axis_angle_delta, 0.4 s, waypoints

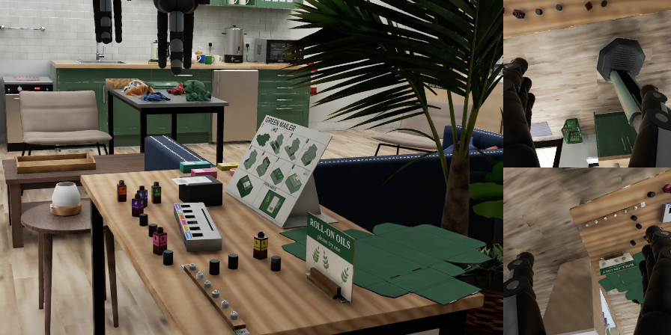R 478 85 498, 0 0 -100, 0 100 0, 126, tips 0 -75 145, 23 74 147, 0 74 147, -23 74 147. L 330 461 529, 2 -2 -100, 4 -100 2, 126, tips 0 76 145, 23 -74 147, 0 -74 147, -23 -74 147. Base. Camera 458 -1026 566, 14 96 -22, 99 -14 3

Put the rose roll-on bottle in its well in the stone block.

right position: 0.0 0.0 0.0; rotation: 0.47 -0.88 0.03 0.1
left position: -1.1 5.5 -6.9; rotation: -0.46 -0.21 0.86 24.9
